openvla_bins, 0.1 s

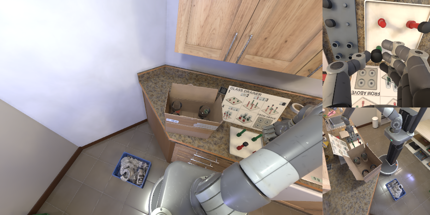R 726 201 806, 0 59 80, -95 -26 20, 24, tips 0 -24 176, 30 20 177, 0 23 179, -30 20 177. Base. Camera 1849, 0 -59 -81

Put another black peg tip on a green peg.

116 118 135 128 128 128 15 128 128 128 128 128 128 128 128 128 128 128 128 128 128 128
